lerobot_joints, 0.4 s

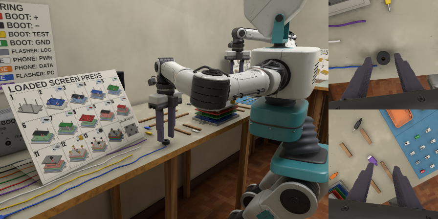R joints 146 67 -124 122 117 -96 101, 341 -303 147, 0 0 -100, -78 -63 0, 40. L joints 101 83 -95 121 -86 95 31, 354 377 34, 0 1 -100, -14 -99 -1, 46. Torso joints 283. Base. Camera -136 1072 390, 56 -78 -28, -82 -58 -1
{"right_j1.pos": 145.8, "right_j2.pos": 66.8, "right_j3.pos": -123.5, "right_j4.pos": 121.8, "right_j5.pos": 116.6, "right_j6.pos": -96.0, "right_j7.pos": 101.0, "right_grip.pos": 32, "left_j1.pos": 101.1, "left_j2.pos": 83.0, "left_j3.pos": -94.7, "left_j4.pos": 121.3, "left_j5.pos": -85.9, "left_j6.pos": 94.8, "left_j7.pos": 30.6, "left_grip.pos": 36, "t1.pos": 283.2, "forward.pos": 0.0, "left.pos": 0.0, "turn_left.pos": 0.0}

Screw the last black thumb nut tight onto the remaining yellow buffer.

{"right_j1.pos": 145.8, "right_j2.pos": 66.8, "right_j3.pos": -123.6, "right_j4.pos": 121.8, "right_j5.pos": 116.6, "right_j6.pos": -96.0, "right_j7.pos": 101.0, "right_grip.pos": 32, "left_j1.pos": 98.7, "left_j2.pos": 83.4, "left_j3.pos": -95.9, "left_j4.pos": 121.5, "left_j5.pos": -87.8, "left_j6.pos": 91.7, "left_j7.pos": 31.2, "left_grip.pos": 18, "t1.pos": 283.2, "forward.pos": 0.0, "left.pos": 0.0, "turn_left.pos": 0.0}
